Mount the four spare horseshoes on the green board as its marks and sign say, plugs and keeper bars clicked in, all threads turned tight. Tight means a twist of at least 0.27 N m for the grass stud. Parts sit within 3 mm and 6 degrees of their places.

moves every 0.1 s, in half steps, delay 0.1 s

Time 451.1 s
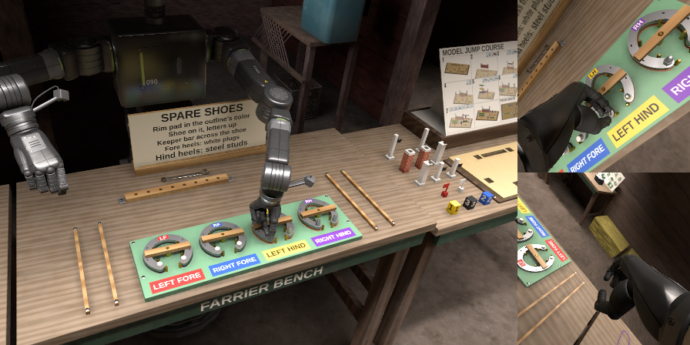C536 R401657433501600500570500429010t517529606i517565608m507543574r490540566l478539559e328631500 L526719474510593464526463411005t514464625i524444626m506445625r490457556l478458551e524652543

L501490502498482500500t500501500i500498500m500498500
L498486500498456500500t500501499i500497500m500497500
L496488499498418500500t500502500i500497500m500497500
L495494497500390500500t501505500i500494500m500494500r500502503l501502502e494500499
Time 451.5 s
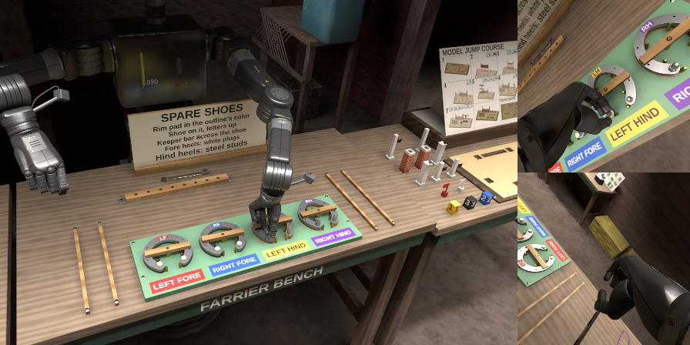C536 R401657433501600500570500429010t517529606i517565608m507543574r490540566l478539559e328631500 L526718474516593466538462416009t514466625i524441626m505442625r490457556l478458551e524652543

L495500497500382502500i500496499m501495500r500501503l500501503
L497498495500380502500t501502499m501497500r500502506l500502506
L499498496500378500500r500500504l500501504
L501498494500378500500r500500502e524506520
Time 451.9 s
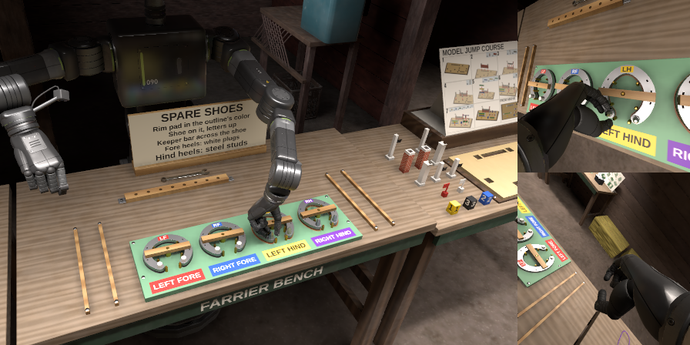C536 R401657433501600500570500429010t517529606i517565608m507543574r490540566l478539559e328631500 L526717473535593487587463468018t515470625i524437625m506437625r490458560l478460555e525653544

L501498494498376500500r500500502l501500502
L503498497498378500500
L505498497500378500500r500500502
L507498497500378502500r500500502l500500501e529504527
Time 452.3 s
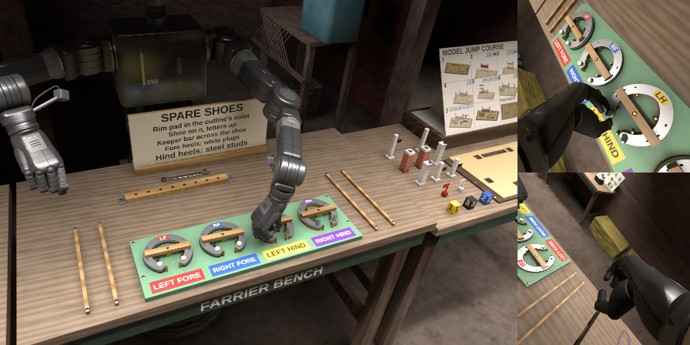C536 R401657433501600500570500429010t517529606i517565608m507543574r490540566l478539559e328631500 L526717473534592518582462544018t515470624i524436625m506437625r490459563l479461558e531655548

L507496497498378501500l500500501
L508498502498378500500r500501501
L508498502500376500500r500501501
L509498504500376500500
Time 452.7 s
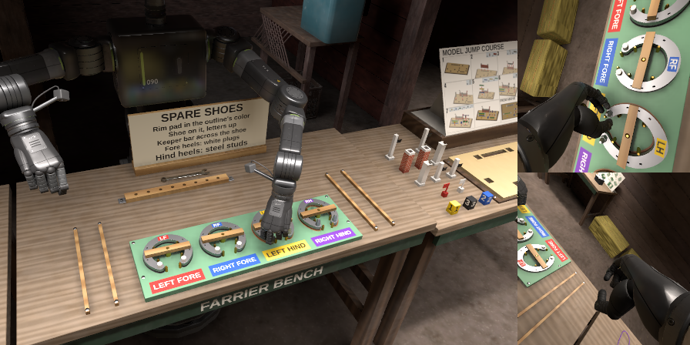C536 R401657433501600500570500429010t517529606i517565608m507543574r490540566l478539559e328631500 L526717473509593536522463590018t515470624i524436625m506437625r490459565l479461559e536656554

L507498506500376500500e505498505
L508500508500378500500e501498502
L506498508500378500500e493502494
L506502510500378500500e484510488
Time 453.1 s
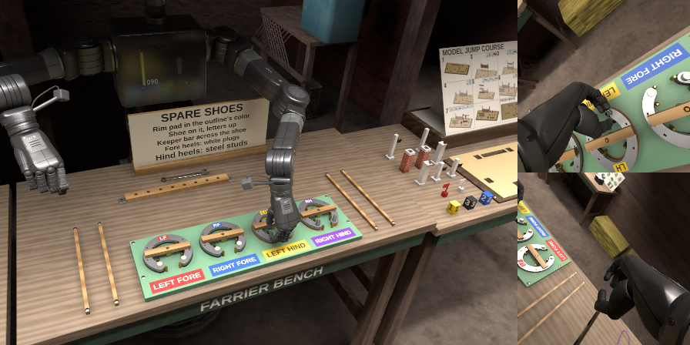C536 R401657433501600500570500428010t517529606i517565608m507543574r490540566l478539559e328631500 L527717473479593531447463576018t515470624i524436625m506437625r490460566l479461559e538656556

L502506509498376500500e479512485
L502510509498402500500
L501506504500448500500
hold
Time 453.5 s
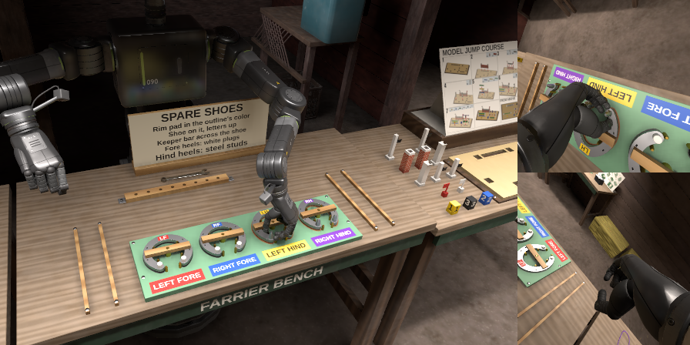C536 R401657433501600500570500428010t517529606i517565608m507543574r490540566l478539559e328631500 L527719474463593505408463515018t515470624i524437625m506437625r490460566l479461559e535658554

Li499499501
hold
L501500506t500499500i500500501m500502500
L500500508t500496500i500504500m500505500
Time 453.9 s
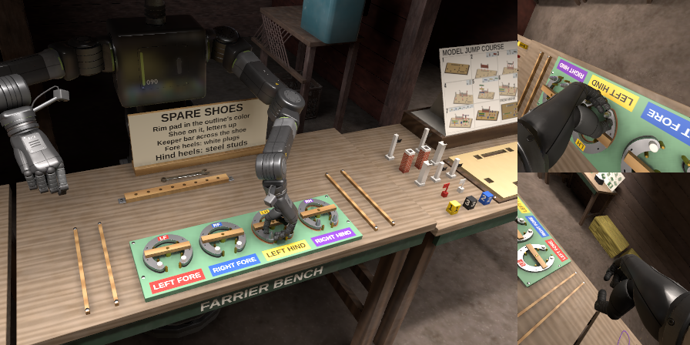C536 R401657433501600500570500428010t517529606i517565608m507543574r490540566l478539559e328631500 L527719473463593503408463509017t515470624i524438625m506437625r490460566l479461559e534658553

L498502510i500505500
L498502508502502500500t500497500i499506500m500505500
L499502506502504500500t500497500i499500500m500505500
L499500506502508500500t500499500m500505500
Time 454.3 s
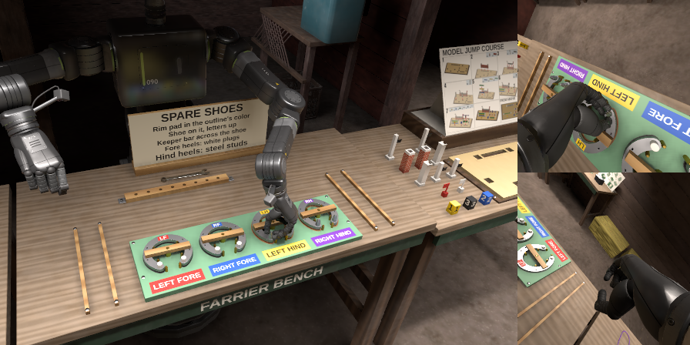C536 R401657433501600500570500429010t517529606i517565608m507543574r490540566l478539559e328631500 L527719474463593504407463509009t515466624i524442626m506443625r490460566l479461559e534659553

L499500506500512502500t500502500m500505500
L499502504500518502500t500499500i499502500m500501500
L499502504500530500500t500494499i499505499m500503498r500500499
L498500500500564500500t501488497i499507498m499504497r500500497l500500497
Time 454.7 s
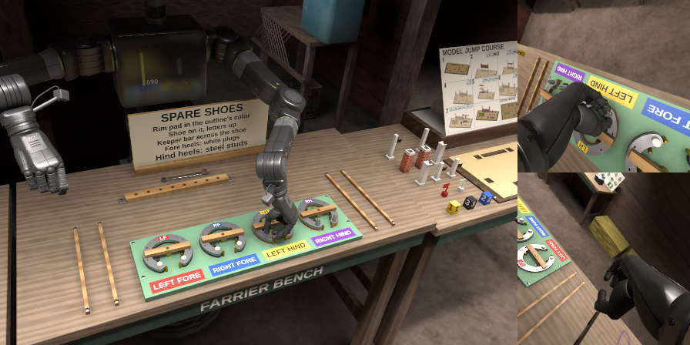C536 R401657433501600500570500429010t517529606i517565608m507543574r490540566l478539559e328631500 L527719474463593507409463517008t515467624i524441626m506446626r490460566l479461559e535658554

L497500497500596500500t501485495i499508497m499505497l501500497
L497500495500614502500r500500497e513490507
L497500497500618500500i498509497r500500497l501499498
L496500499500618500500m500501500l500500498
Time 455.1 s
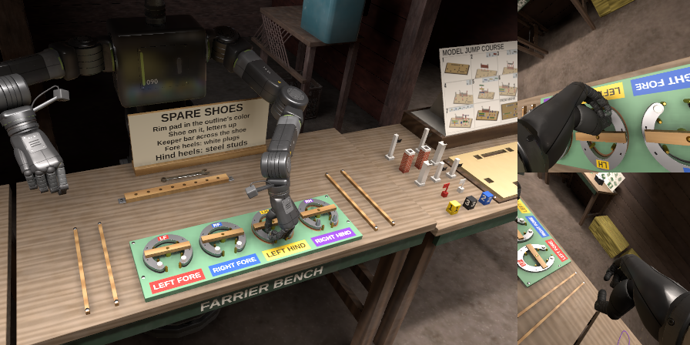C536 R401657433501600500570500429010t517529606i517565608m507543574r490540566l478539559e328631500 L526719474475593528438462569003t515464624i524442626m505450623r490460562l479461556e537658555

L494500499500616500500r500500497l500500498
L494500501500618502500i498511496r500500497l500500498
L491500502500618502500
L493500504500618502500r500499498l500499498e483494484
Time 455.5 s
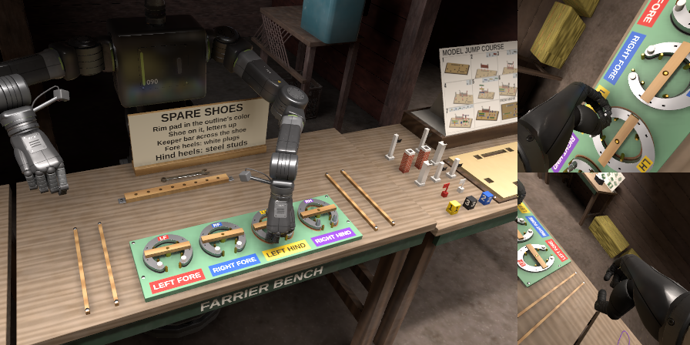C536 R401657433501600500570500429010t517529606i517565608m507543574r490540566l478539559e328631500 L526719473503592538507462592002t515463624i525442626m505450623r491460559l479460553e537657555

L492500506500618500500
L494500509500618500500m501499501r499499498l500499498
L493500511500618500500
L495500511500618502500
